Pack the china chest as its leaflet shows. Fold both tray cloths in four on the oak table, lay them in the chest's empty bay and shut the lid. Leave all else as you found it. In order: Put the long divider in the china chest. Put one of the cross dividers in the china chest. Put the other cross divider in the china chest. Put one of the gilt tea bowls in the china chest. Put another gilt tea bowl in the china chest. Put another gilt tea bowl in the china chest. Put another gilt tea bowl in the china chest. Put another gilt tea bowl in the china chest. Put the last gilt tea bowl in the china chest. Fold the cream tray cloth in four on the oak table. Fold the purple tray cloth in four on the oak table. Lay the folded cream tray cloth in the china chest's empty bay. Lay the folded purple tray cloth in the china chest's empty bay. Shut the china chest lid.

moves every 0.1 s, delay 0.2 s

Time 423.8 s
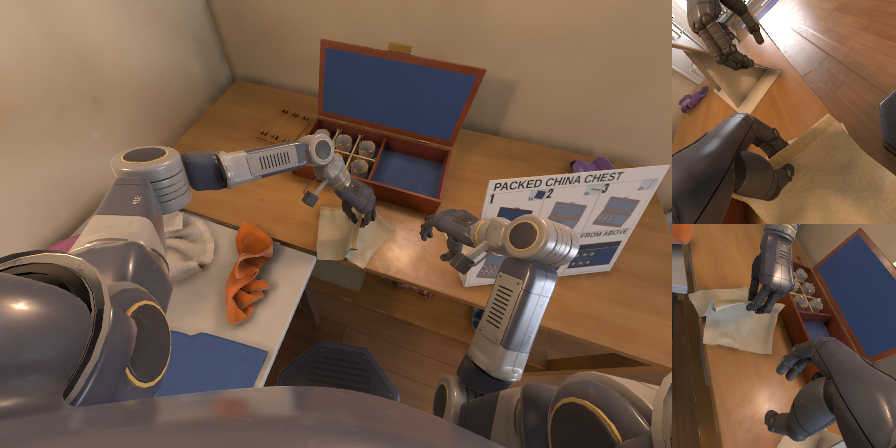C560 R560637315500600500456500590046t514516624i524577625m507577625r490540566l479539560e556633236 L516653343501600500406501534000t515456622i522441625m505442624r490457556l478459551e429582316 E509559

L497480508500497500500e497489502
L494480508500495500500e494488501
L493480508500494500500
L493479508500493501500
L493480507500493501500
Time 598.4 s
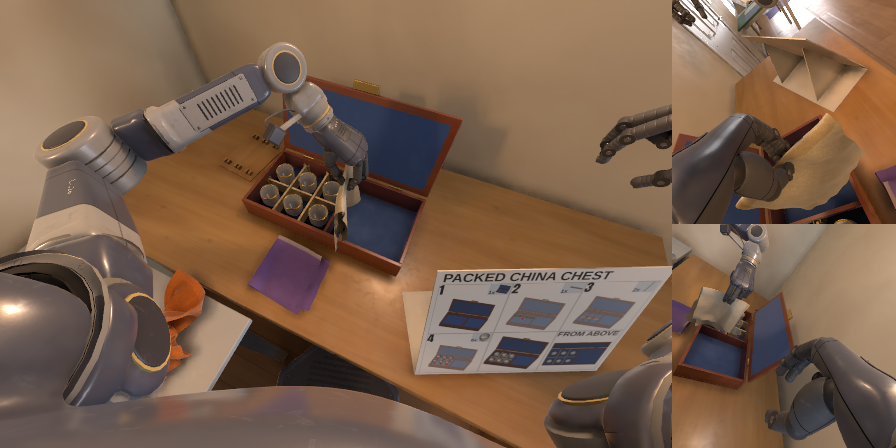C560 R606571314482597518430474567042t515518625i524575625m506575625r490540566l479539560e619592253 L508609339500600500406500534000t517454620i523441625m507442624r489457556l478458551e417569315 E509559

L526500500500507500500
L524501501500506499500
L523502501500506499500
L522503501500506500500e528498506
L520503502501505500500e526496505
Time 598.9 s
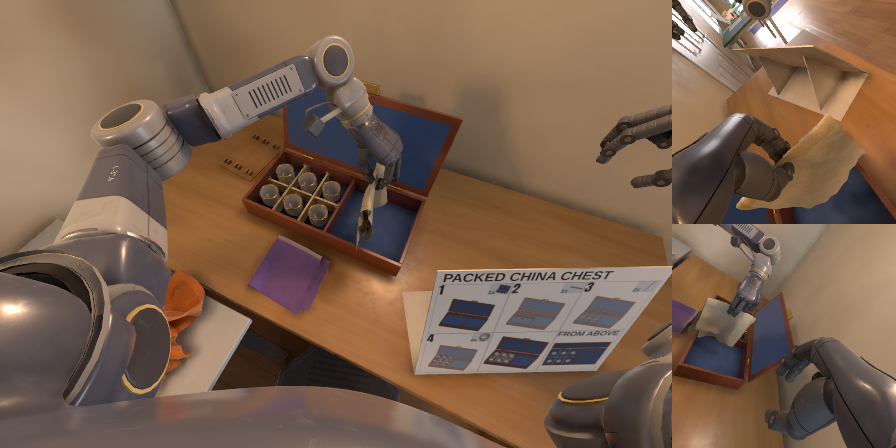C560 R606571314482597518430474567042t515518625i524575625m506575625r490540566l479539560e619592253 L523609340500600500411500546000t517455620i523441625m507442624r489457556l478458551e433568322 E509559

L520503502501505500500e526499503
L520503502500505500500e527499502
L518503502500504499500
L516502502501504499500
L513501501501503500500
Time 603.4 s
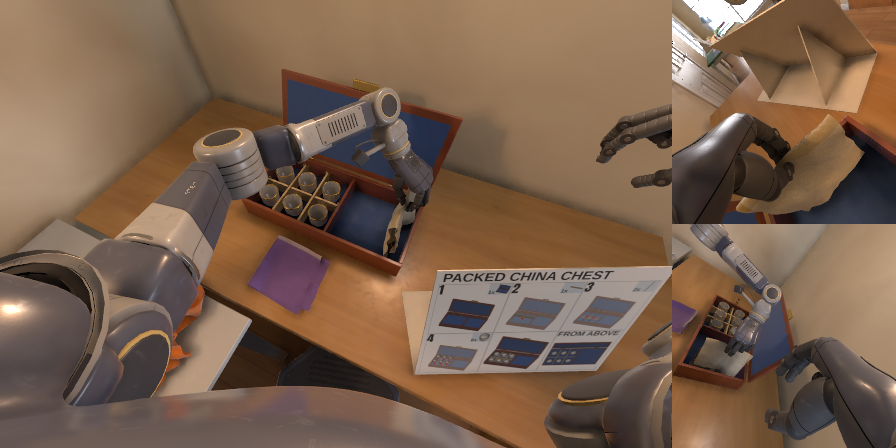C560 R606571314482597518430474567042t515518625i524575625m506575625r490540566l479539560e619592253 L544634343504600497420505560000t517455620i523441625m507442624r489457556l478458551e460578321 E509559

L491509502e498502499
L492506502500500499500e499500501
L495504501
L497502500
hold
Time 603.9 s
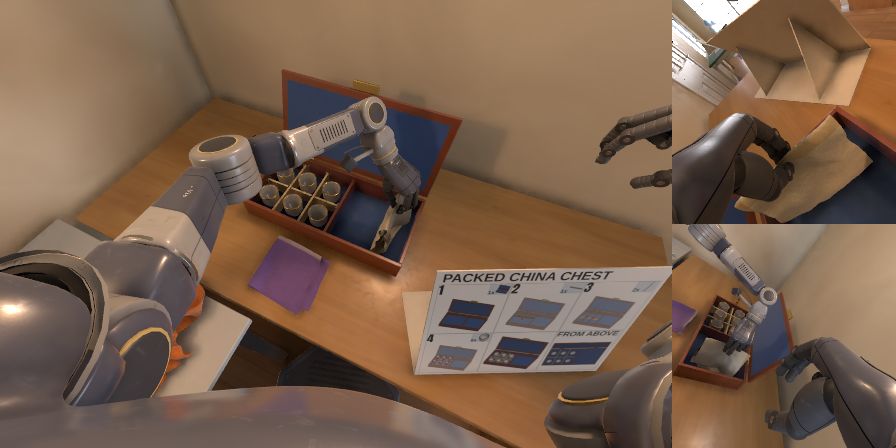C560 R606571314481597518430474567042t515518625i524575625m506575625r490540566l479539560e619592253 L540640345506600496420507560000t517455620i523441625m507442624r489457556l478458551e457581321 E509559

hold
hold
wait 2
L497500500
L495502501
L492506502499500499500
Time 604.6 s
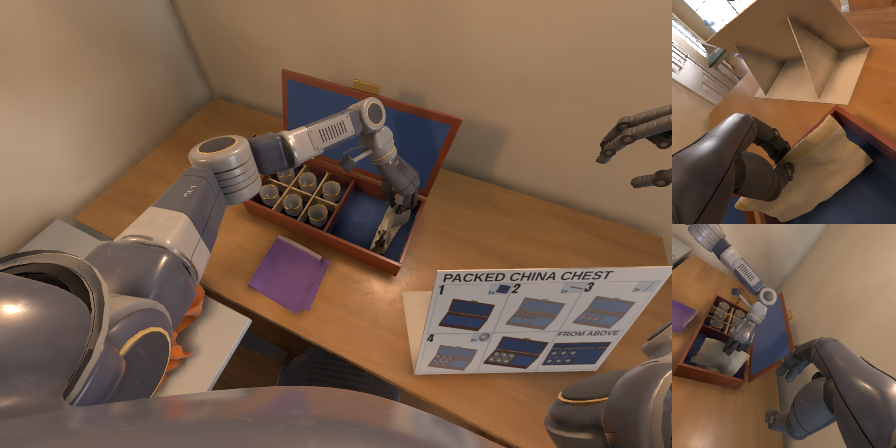C560 R606571314482597518430474567042t515518625i524575625m506575625r490540566l479539560e619592253 L540640345506600496421507560000t517455620i523441625m507442624r489457556l478458551e457581321 E509559

L490508502
L488508503499500499500
L488508504499500499500
L488509504499500498500
L489510504
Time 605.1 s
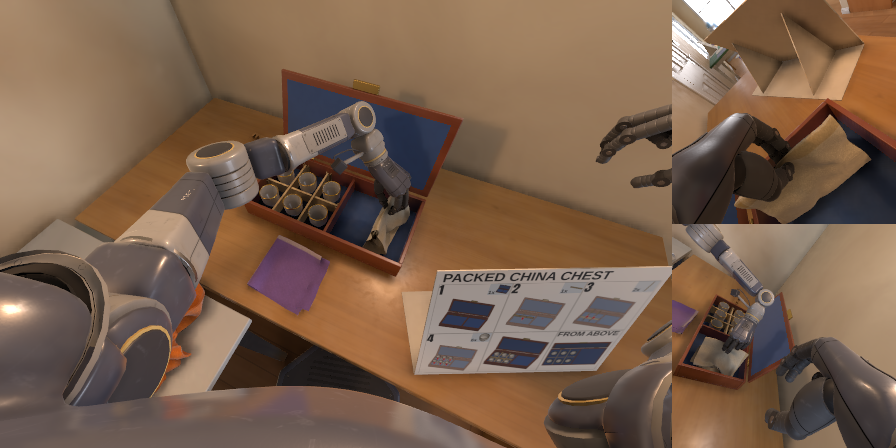C560 R606571314481597518430474567042t515518625i524575625m506575625r490540566l479539560e619592253 L535644347507600494421509560000t517455620i523441625m507442624r489457556l478458551e455583320 E509559

L489510504499500499500
L489510503
L489510503500500499500
L489510504500500499500
L489511504499500499500
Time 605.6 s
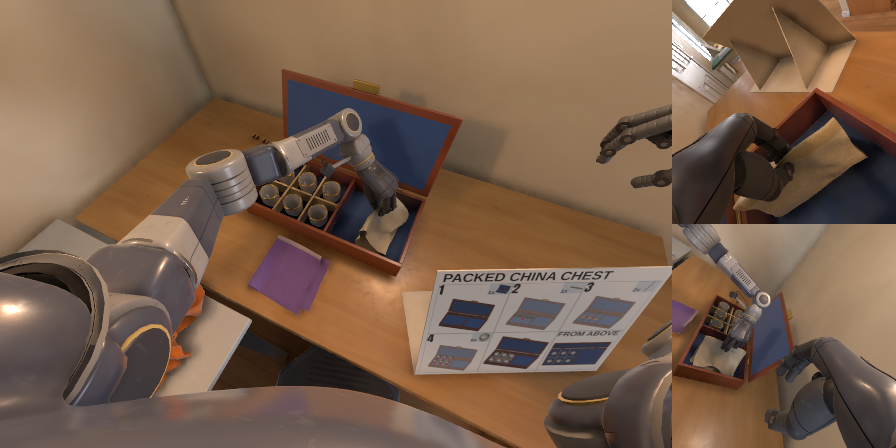C560 R606571314481597518430474567042t515518625i524575625m506575625r490540566l479539560e619592253 L530650349509599493421512560000t517455620i523441625m507442624r489457556l478458551e454587319 E509559

L490511503
L490510502
L490510502
L490511503500500499500
L491510502
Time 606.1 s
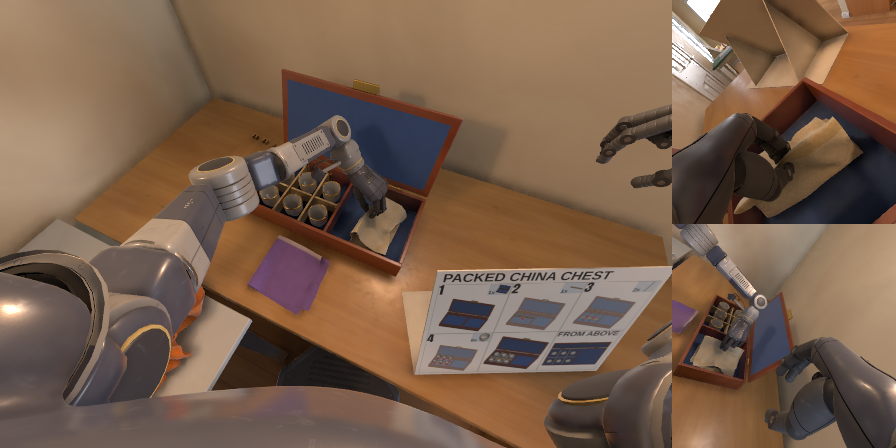C560 R606571314481597518430474567042t515518625i524575625m506575625r490540566l479539560e619592253 L525656352510599492421513560000t517455621i523441625m507442624r489457556l478458551e454589318 E509559

L493507501
L496504500
hold
L498499499
hold
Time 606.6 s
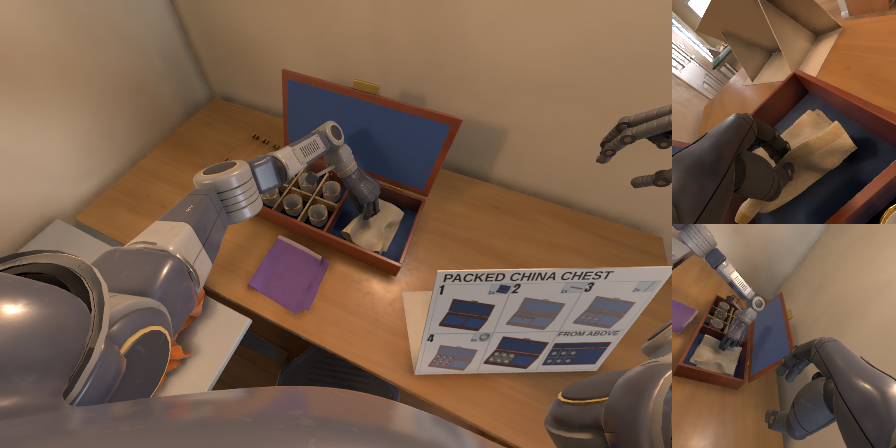C560 R606571314482597518430474567042t515518625i524575625m506575625r490540566l479539560e619592253 L522661353511599492421514560000t517455621i523441625m507442624r489457556l478458551e456591317 E509559

hold
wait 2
L499500499
L498502499t503473484i497520491m498517491
L496504500t503472484
L494505500t503474485i498519492
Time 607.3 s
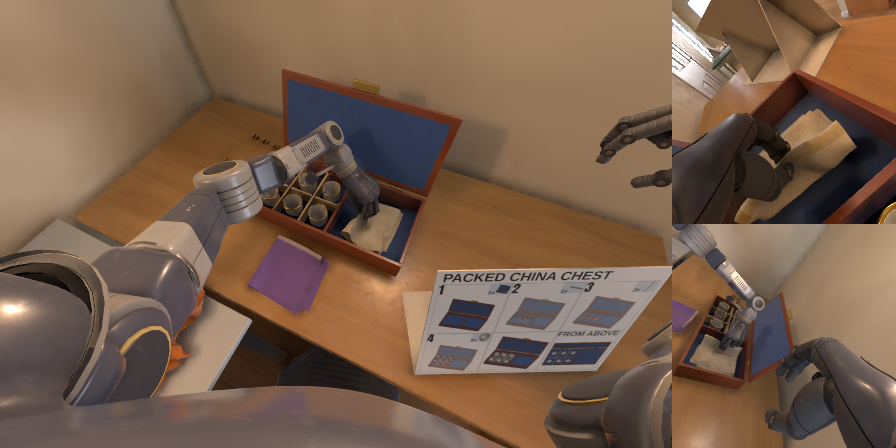C560 R606571314482597518430474567042t515518625i524575625m506575625r490540566l479539560e619592253 L522661353511599492421514560000t517455621i523441625m507442624r489457556l478458551e456591317 E509559

L495504500t503477488i501518493m498514493
L496502500t502484493i502514495m499511495
L499500499t501488495i500512496m499509496
Lt500493498i499509497m501506497r500501502l500501501
Lt498504501i500503499m500501499r500501504l501501503
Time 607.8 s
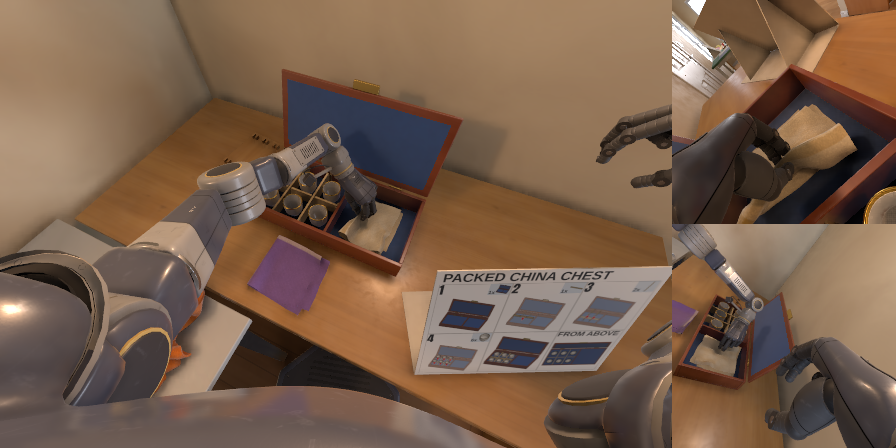C560 R606571314482597518430474567042t515518625i524575625m506575625r490540566l479539560e619592253 L520663354511599492421514560000t517455621i523441625m505443625r489457556l478458551e457591317 E509559

Lt498511503i501498500m501497500r501503507l501502507
Lt498513503m500496500r500502508l501501505
Lt498512503i500496501
Lt499507501i500496500m500495501r500499503l500500502
L499498498t500503500r500500502
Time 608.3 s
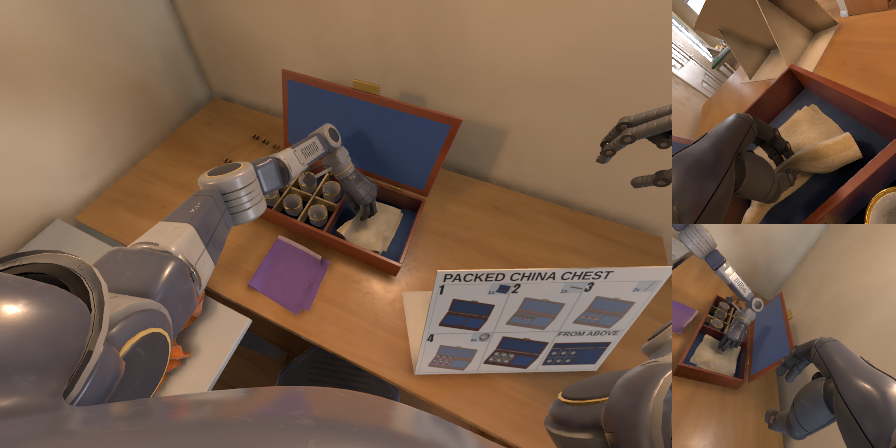C560 R606571314481597518430474567042t515518625i524575625m506575625r490540566l479539560e619592253 L520663354511599492421514560008t516464624i524440625m506441625r490460562l479460556e457591317 E509559

Lt500502500i500497500r500500501l500500502
L500497498501500501500t500503500i500496500m500497500
L501495497t500503500m500497500
L500494497501500501500t500504500i500496500m500495500l501501501
L500493498501500502500m500497500e497494502
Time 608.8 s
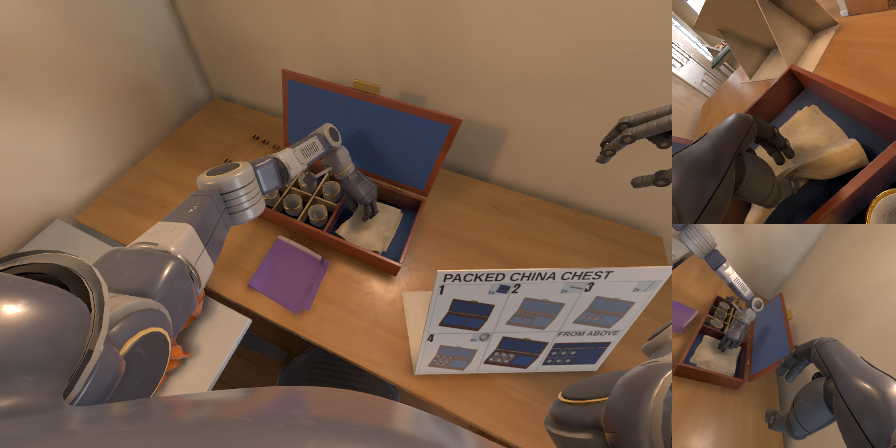C560 R606571314481597518430474567042t515518625i524575625m506575625r490540566l479539560e619592253 L520663354511599492421513560021t515471625i524435625m506436626r490460566l478460559e457591317 E509559

L500490499t500504500i500497500m500497500e497491503
L500487499501500501500i500497500m500498500
L499484498501500501500m500498500
L499482498t500502500i500498500m500498500
L499482498501500501500
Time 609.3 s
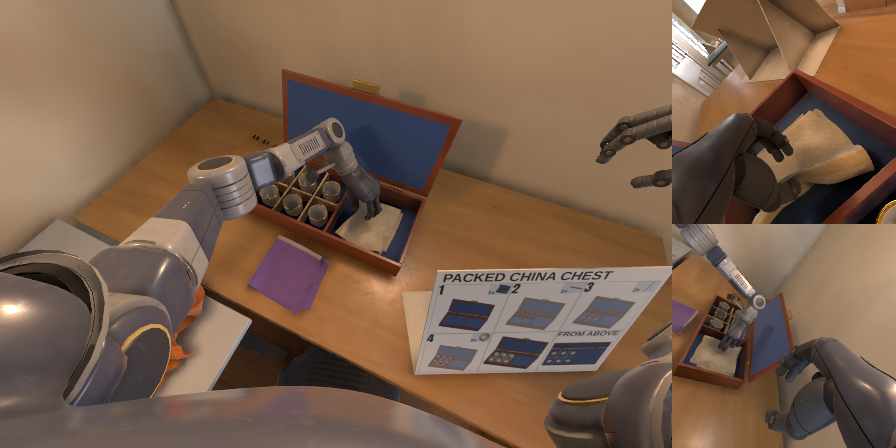C560 R606571314481597518430474567042t515518625i524575625m506575625r490540566l479539560e619592253 L521658354508599494421510560031t515476625i524430625m506430626r490460566l479461560e453589318 E509559

L499482499i500499500m500498500
L499483499i500499500
L499484499t501501500
L499487499501500501500
L499490499
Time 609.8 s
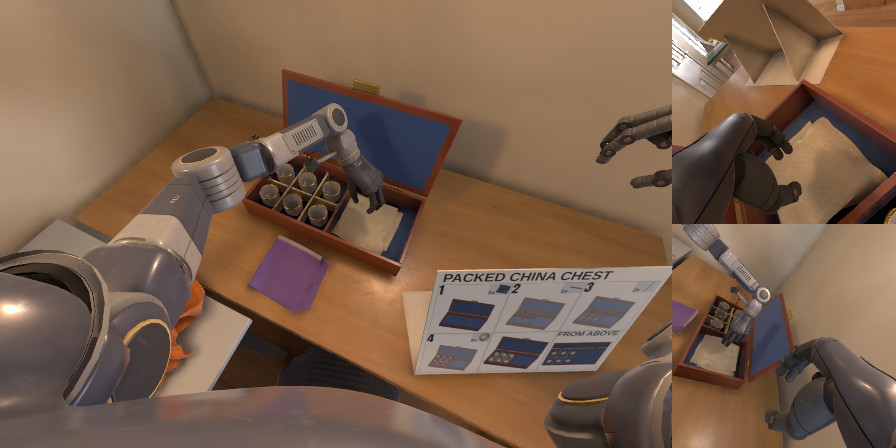C560 R606571314481597518430474567042t515518625i524575625m506575625r490540566l479539560e619592253 L521649353506600495421508560035t514478625i524428625m506428626r490460566l479461560e449585319 E509559

hold
L499498498
hold
hold
L496497498
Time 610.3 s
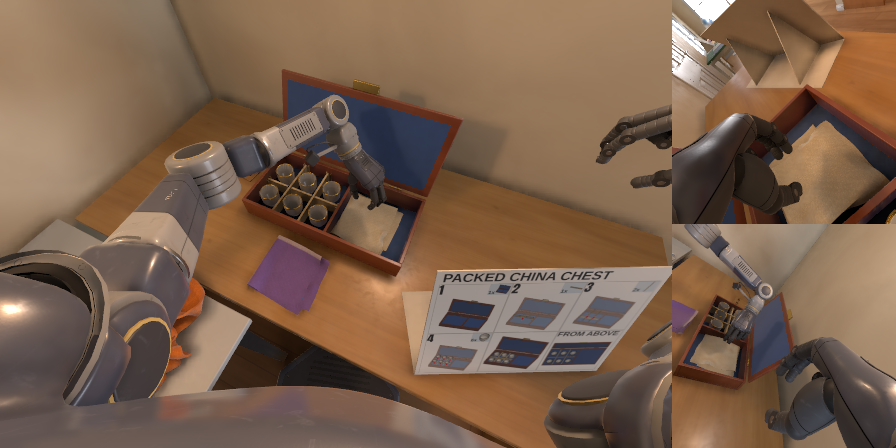C560 R606571314481597518430474567042t515518625i524575625m506575625r490540566l479539560e619592253 L521645353505600496420507560036t515479625i524428625m506427626r490460566l479461560e447584320 E509559

L493494497
L489492495500498500500
L485490492e479497498
L479490489500497499500e472499496
L474491487499497499500e468502492
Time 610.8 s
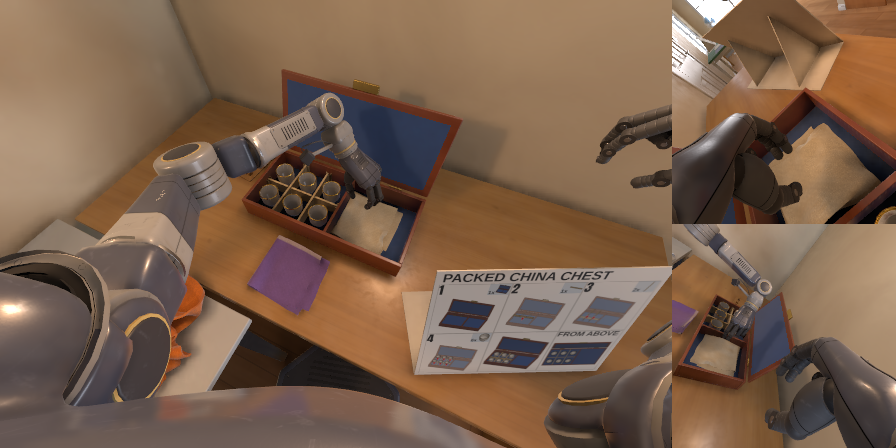C560 R606571314481597518430474567042t515518625i524575625m506575625r490540566l479539560e619592253 L518642352505600496419507559036t515479625i524428625m506427626r490460566l479461560e443584320 E509559

L470495484499497499500e466505488
L469498483499497499500e466507485
L468500483499497499500e467507483
L467501483499497499500e469508481
L467501483499497499500e470506480
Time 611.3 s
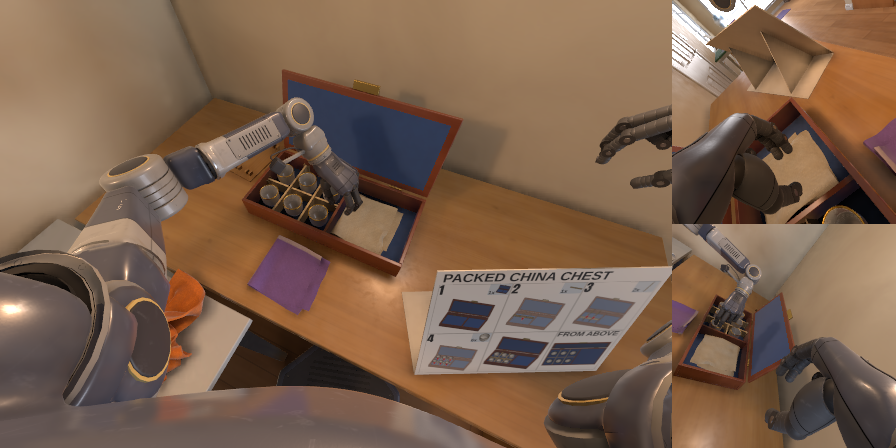C560 R606571314481597518430474567042t515518625i524575625m506575625r490540566l479539560e619592253 L503639344507600496416509554036t515479625i524428625m506427626r490460566l479461560e425585314 E509559

L467501484499497499500
L467502483
L467502483499498500500
L468503484499497499500e477503475
L469505484499497499500
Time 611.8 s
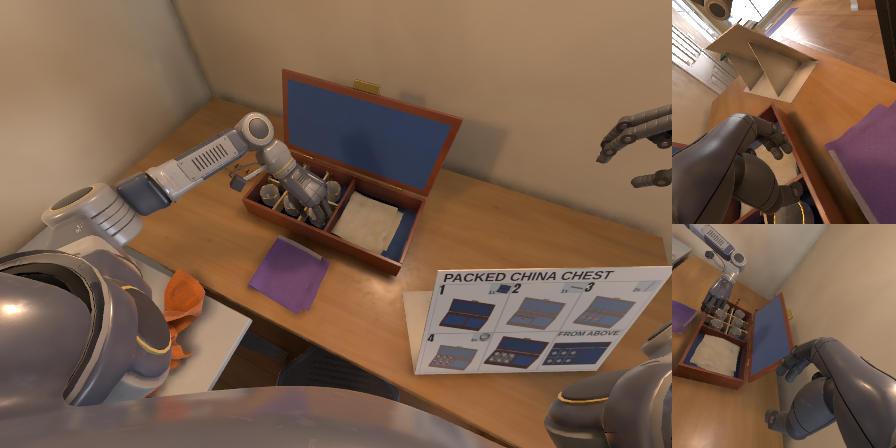C560 R606570314482597518430474567042t515518625i524575625m506575625r490540566l479539560e620592253 L485640335509599495414511550036t515479625i524428625m506427626r490460566l479461560e407589301 E509559

L470508485499497499500
L471511486
L472515487500498500500
L474519488500498500500e490506477
L476521489500498500500e493505480
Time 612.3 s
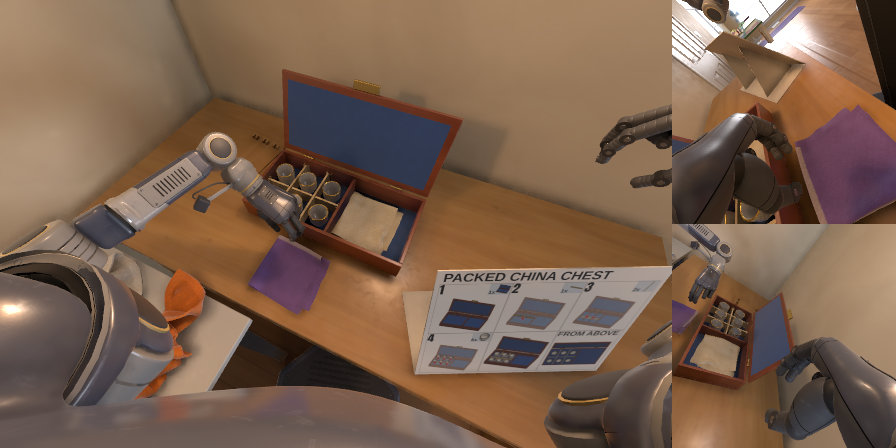C560 R606571314482597518430474567042t515518625i524575625m506575625r490540566l479539560e620592254 L469645327511599494412513545036t515479625i524428625m506427626r490460566l479461560e396592286 E509559

L477522490500498500500e495506482
L480519491499498500500
L484515493
L489510495
L493506496
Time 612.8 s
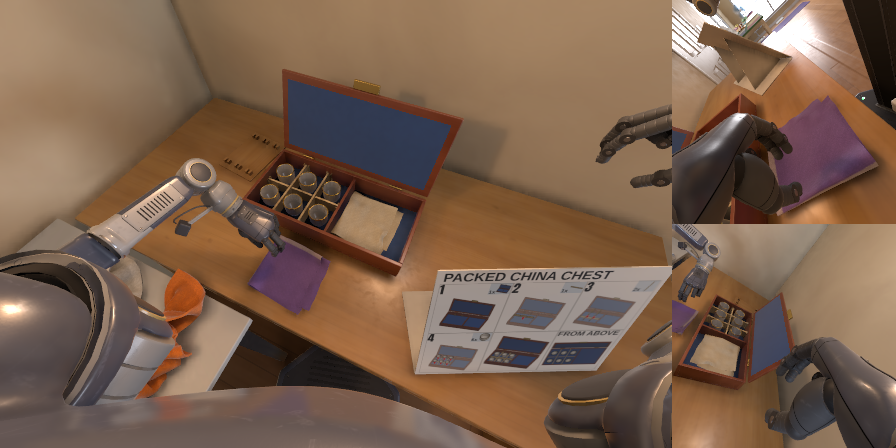C560 R607571314482597518430474567042t515518625i524575625m506575625r490540566l479539560e620592254 L456656322512599494410513541036t515479625i524428625m506427626r490460566l479461560e392596274 E509559

hold
hold
hold
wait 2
L501500500
hold
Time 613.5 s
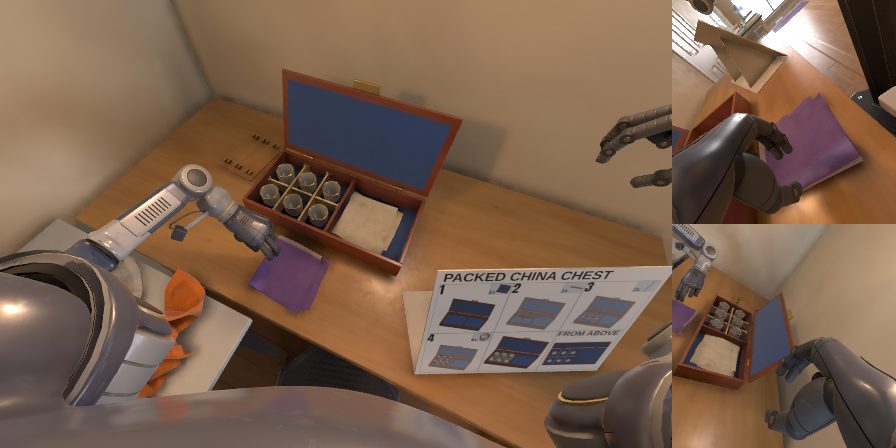C560 R606571314482597518430474567042t515518625i524575625m506575625r490540566l479539560e620592254 L454658321512599494410513541036t515479625i524428625m506427626r490460566l479461560e392597272 E509559

hold
hold
L500503499501499500500
L500506498
L500511498500500501500
L499515499501500502500
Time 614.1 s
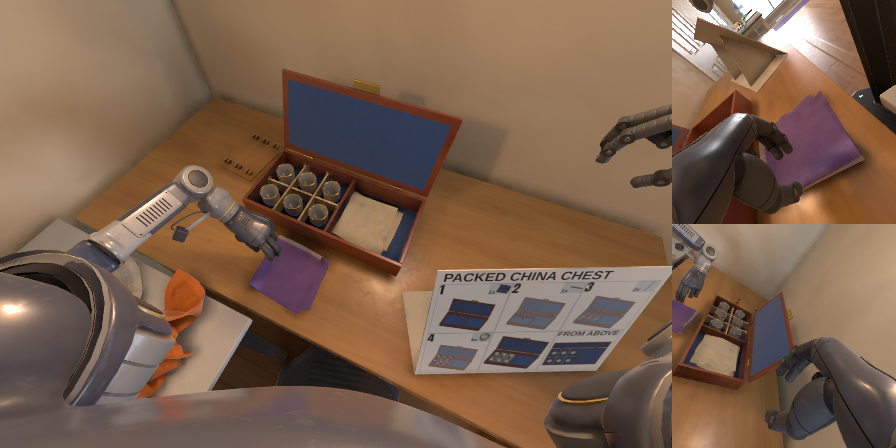C560 R606571314482597518430474567042t515518625i524575625m506575625r490540566l479539560e620592254 L454659321512599495410513541036t515479625i524428625m506427626r490460566l479461560e392597272 E509559

L500517499501500502500
L500516499
L500512499501500501500e502501503
L499508499
L499506499
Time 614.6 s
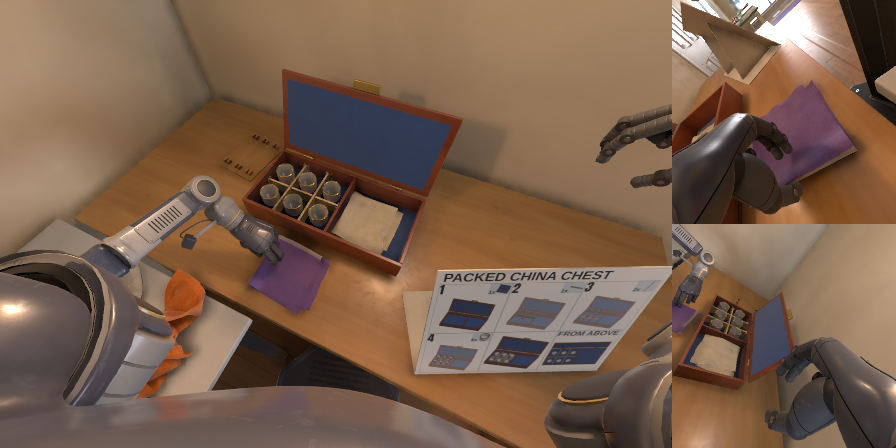C560 R606571314482597518430474567042t515518625i524575625m506575625r490540566l479539560e620592254 L454668321509599496409510541036t515479625i524428625m506427626r490460566l479461560e394600272 E509559

L500506499
L500504499
L500502499
hold
hold
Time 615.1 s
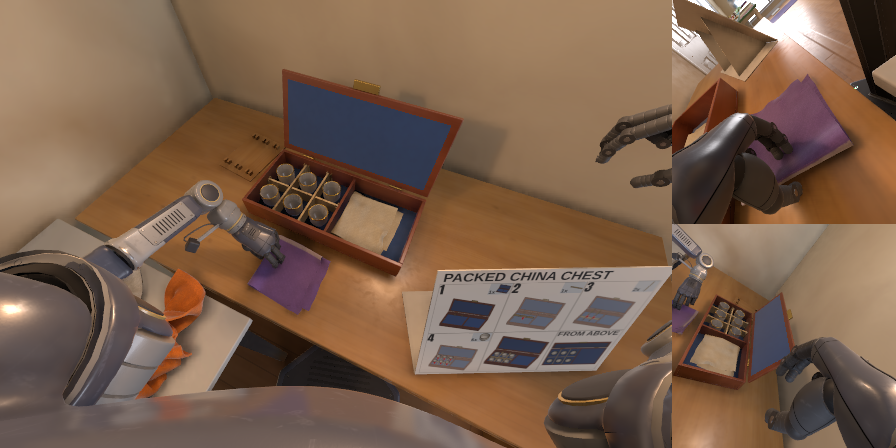C560 R606571314482597518430474567042t515518625i524575625m506575625r490540566l479539560e619592254 L454671321509600496409509541036t515479625i524428625m506427626r490460566l479461560e395601272 E509559

L500501499499500498500t500499500i500501500m500502500
L500502499498500497500t500496500i500503500m500504500
L501502498498500497500t500491499m500504499r500500499l500500499
L502503498499500497500t501482496i499508498m500507497r500500497l500500497
L503503498499500497500t502473492i499512497m500511496l501500497
L503502498499500497500t502476492i499512497m500511496r500500497
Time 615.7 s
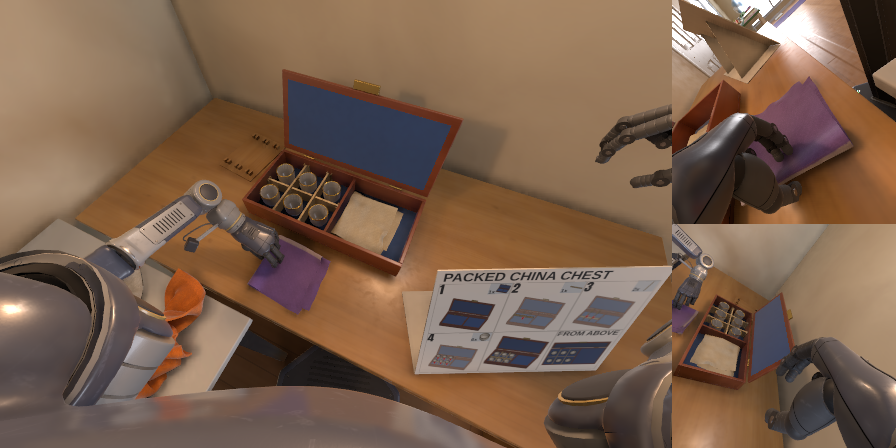C560 R607571314482597518430474567042t515518625i524575625m506575625r490540566l479539560e620592254 L454671321512599495409513540030t515476624i524430625m506431625r490460566l479461559e395602272 E509559

L503499498499500497500t502483494i499509498m499509498r500500497l501499497
L502499498499500497500t502487495i499509498m499508498
L502500498499500497500t502487495i499510497m499508497r500500497
L502500498499500497500t502486494i499511497m500509497r500500497l500500498
L502500498499500498500t502485493i499512496m500510496l500500498
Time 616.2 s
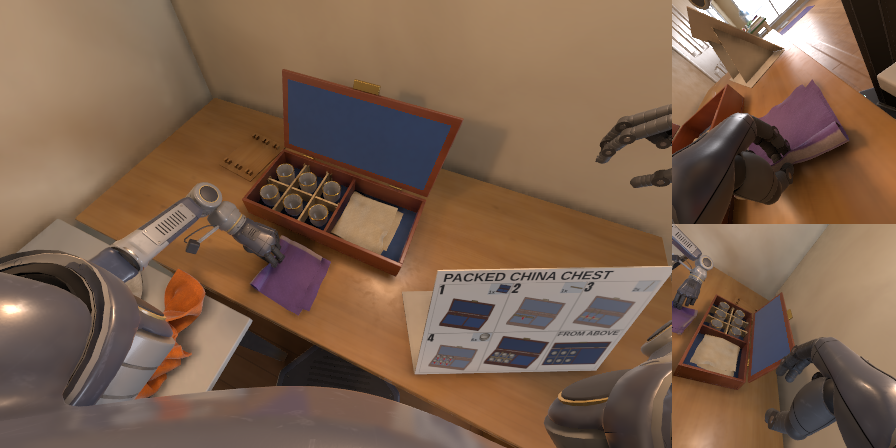C560 R606571314482597518430474567042t515518625i524575625m506575625r490540566l479539560e620592254 L456671320517598493410519540000t516456619i523440624m506441623r490460561l479460555e397603272 E509559

L502500498499500498500t502484493m500511496r500499497l500500498
L502499498i498513496l500499498
L501499498499501499500t502483492m499511495
Lt502482492i497514495m499511495r500499499
L500499499m499512495l500499499
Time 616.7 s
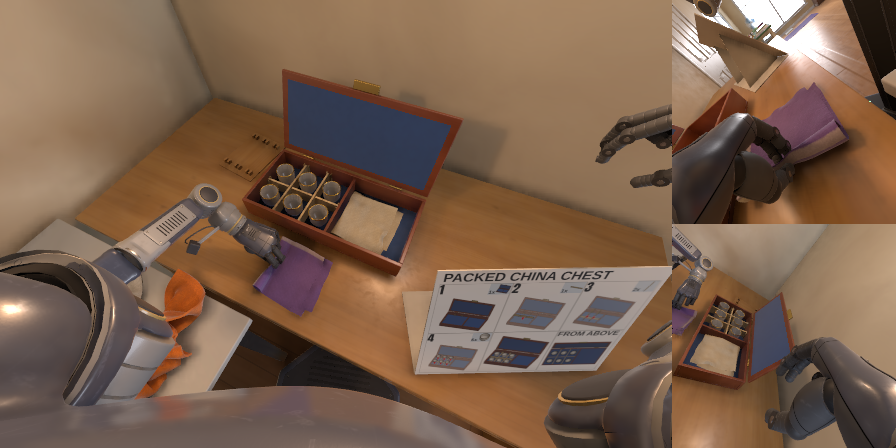C560 R606571314482597518430474567042t515518625i524575625m506575625r490540566l479539560e620592254 L457671320521597491411523540000t517456620i524440625m506442623r490460557l479460552e397604272 E509559

Lt502481491r500499499
Li498515495r499499499
Lt502480491r499499499
Lr499498499
Li499515494m500512494
Lt503479490i499516494
Lm500513494
L501498499
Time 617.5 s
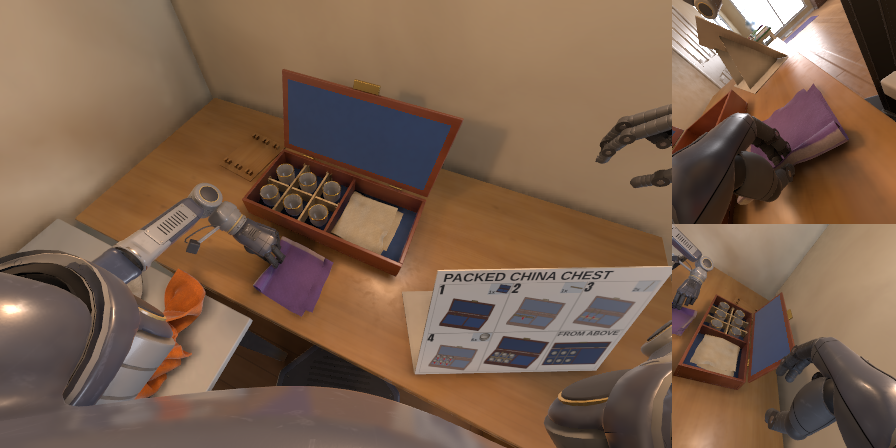C560 R606571314482597518430474567042t515518625i524575625m506575625r490540566l479539560e620592254 L458671319521597490411523540000t516456621i523441625m505443624r490457556l478458551e398604272 E509559

L501497499501500500500t502478490
L501495498501499501500t502478489m499513493
L502493498501499502500t502477489m499514493
L504491497501500502500i496516493
L505489496501500502500
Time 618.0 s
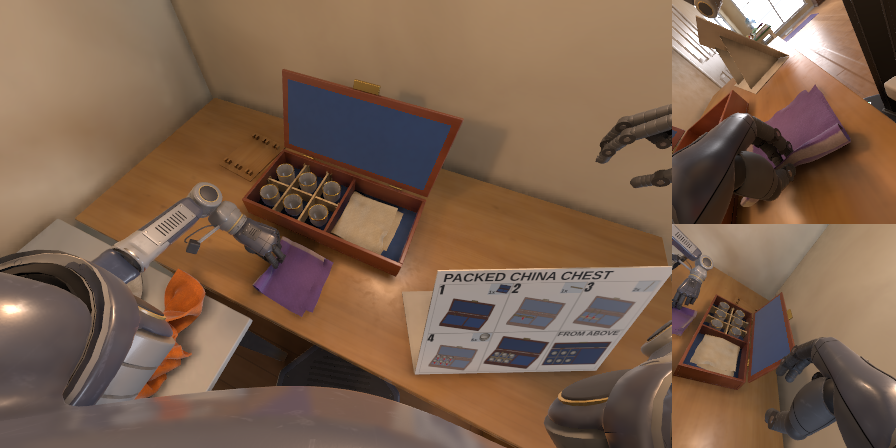C560 R606571314482597518430474567042t515518625i524575625m506575625r490540566l479539560e620592254 L458669319520598491411522540000t517456622i525441626m505443625r490457556l478458551e397604271 E509559

L506485496501500503500e494492502
L507482496501500503500i497517493e494490503
L509480495502500503500e495492502
L510479495502500503500e495492502
L510478494501500503500
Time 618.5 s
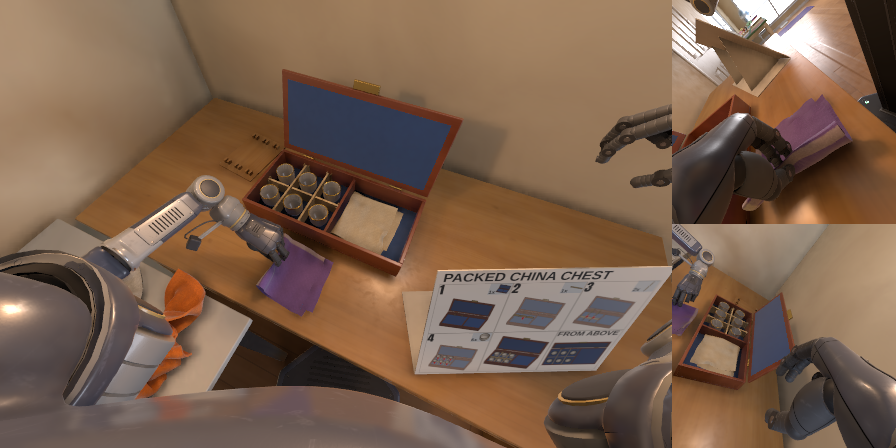C560 R606571314482597518430474567042t515518625i524575625m506575625r490540566l479539560e620592254 L462661318515599493410516540000t516457622i524441626m504444625r490457556l478458551e394601271 E509559

L510477494501500503500
L510477495502500503500
L510478495502500503500
L510478495501500502500
L510477496501500502500e498489511
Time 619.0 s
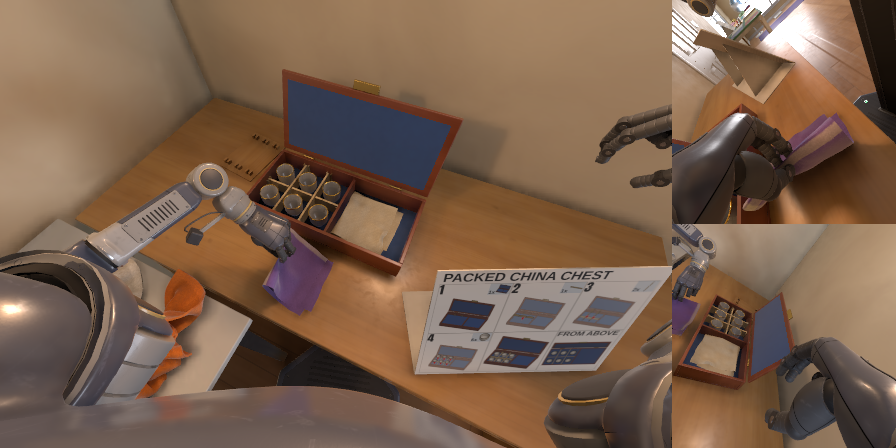C560 R606571314482597518430474567042t515518625i524575625m506575625r490540566l479539560e619592254 L467649315508600496409509541000t516457622i524441626m504444625r490457556l478458551e392596272 E509559

L511477496501500502500e498488513
L510478497501500502500e500489513
L510478497
L510477497501500501500
L510477498501500502500
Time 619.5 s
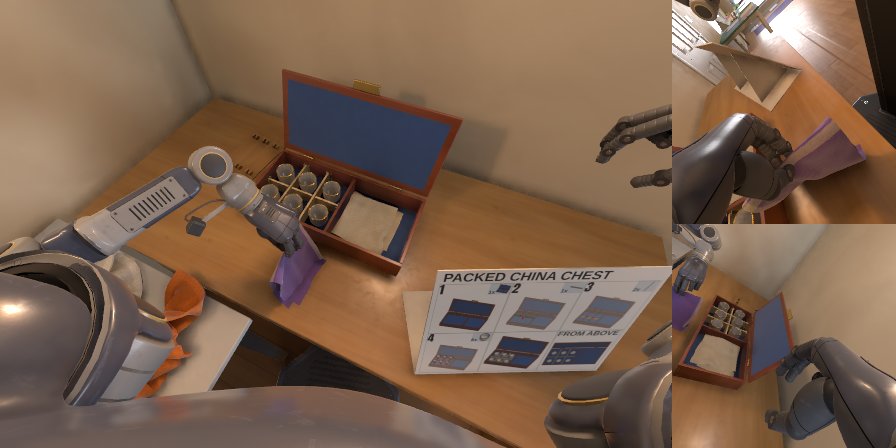C560 R606571314482597518430474567042t515518625i524575625m506575625r490540566l479539560e619592254 L473637314504600498409504541000t516457622i524441626m504444625r490457556l478458551e391591278 E509559

L510478498501500502500
L509480498
L507483498500500501500
L505488498e502490511
L503493498
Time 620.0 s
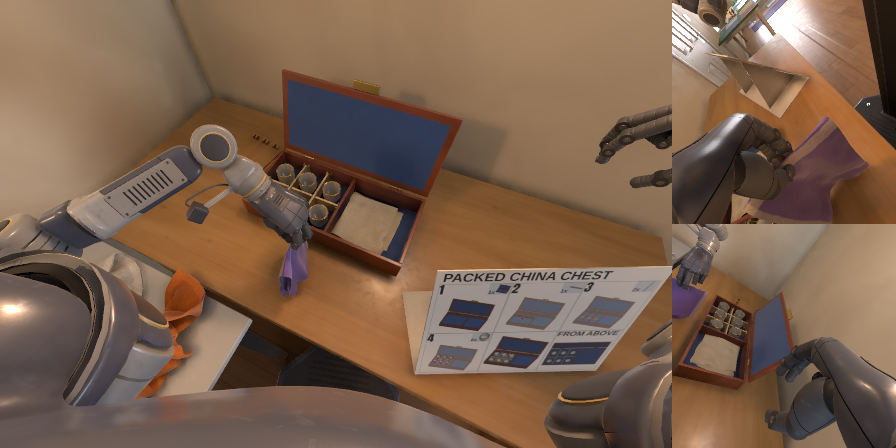C560 R606571314482597518430474567042t515518625i524575625m506575625r490540566l479539560e619592254 L478625313501600500409501541000t516457622i524441626m504444625r490457556l478458551e392586285 E509559

L501496499501500500500
hold
L499500499500500500500
hold
hold
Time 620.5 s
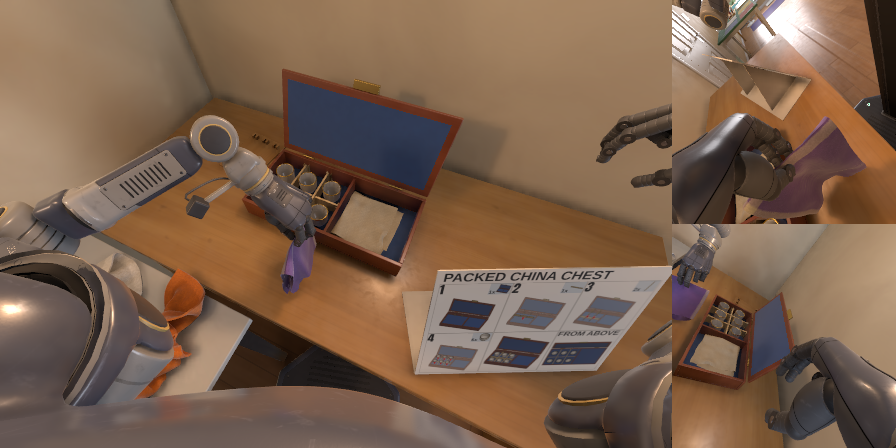C560 R606570314482597518430474567042t515518625i524575625m506575625r490540566l479539560e620592254 L480622313500600500409500541000t516457622i524441626m504444625r490457556l478458551e392582288 E509559

hold
hold
hold
hold
hold
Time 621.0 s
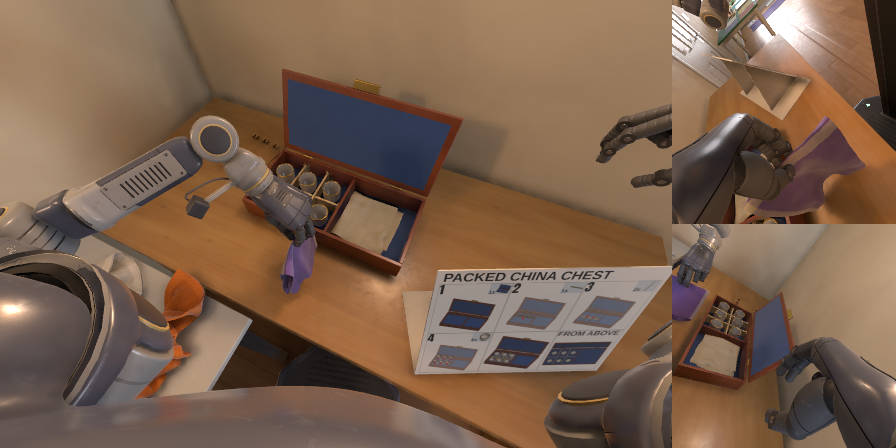C560 R606570314482597518430474567042t515518625i524575625m506575625r490540566l479539560e620592254 L480622313500600500409500541000t516457622i524441626m504444625r490457556l478458551e392582288 E509559

hold
hold
hold
hold
hold
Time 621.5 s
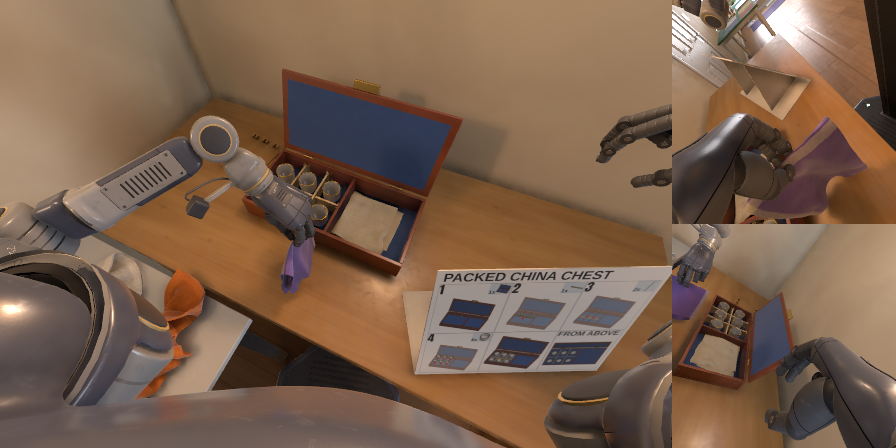C560 R606571314482597518430474567042t515518625i524575625m506575625r490540566l479539560e620592254 L480622313500600500409500541000t516457622i524441626m504444625r490457556l478458551e392583288 E509559

hold
hold
hold
hold
hold
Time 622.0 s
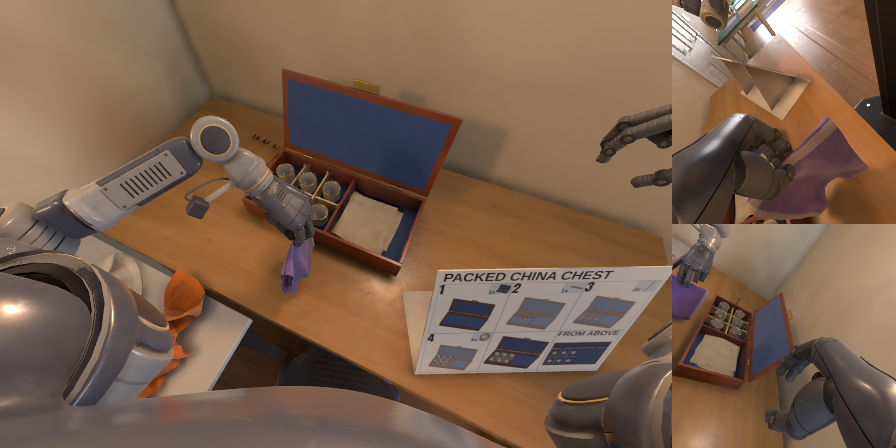C560 R606570314482597518430474567042t515518625i524575625m506575625r490540566l479539560e620592254 L480622313500600500409500541000t516457622i524441626m504444625r490457556l478458551e392582288 E509559

hold
hold
hold
hold
hold
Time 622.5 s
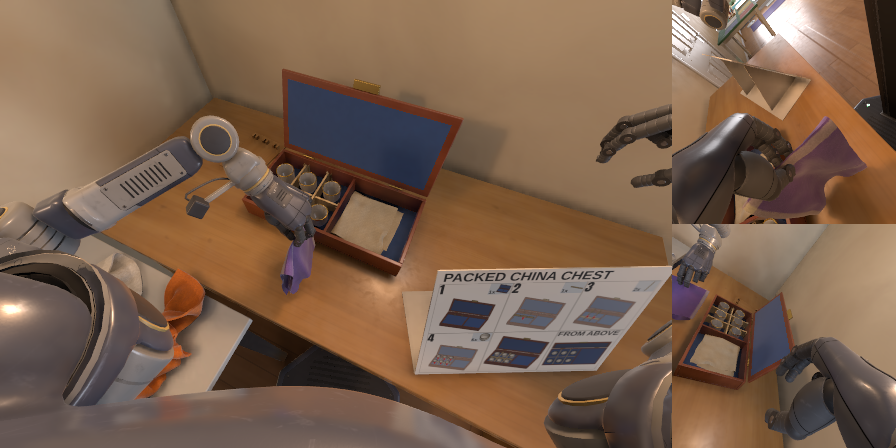C560 R606570314482597518430474567042t515518625i524575625m506575625r490540566l479539560e620592254 L480622313500600500409500541000t516457622i524441626m504444625r490457556l478458551e392582288 E509559

hold
L501498499
L503496500500501500500
L506493501
L508491502500501500500
L511488503500502500500
